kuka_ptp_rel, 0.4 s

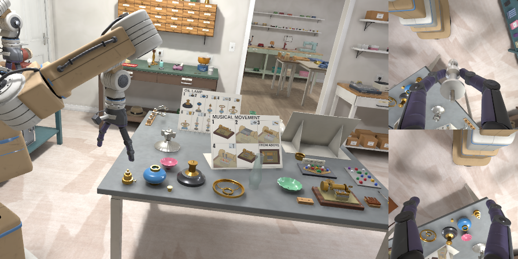R joints 128 30 -125 122 -61 21 87, 336 -234 324, 0 0 -100, 0 100 0, 126, tips 0 -74 146, 0 74 147. L joints 149 39 -123 124 -72 40 77, 304 285 432, 0 0 -100, 1 100 0, 21, tips 0 18 145, 0 -19 146. Torso joints 591. Base. Camera -286 -904 766, 80 48 -36, 55 -83 10

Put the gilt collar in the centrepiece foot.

R: PTP_REL {A1 -0.03, A2 -0.02, A3 -0.02, A4 -0.08, A5 0.01, A6 0.02, A7 -0.07}
L: PTP_REL {A1 -0.05, A2 -0.04, A3 -0.02, A4 -0.08, A5 0.00, A6 -0.01, A7 -0.05}
L: GRIP(6.2)
SET_base({forward 23.5, left -126.6, turn_left 12.49})
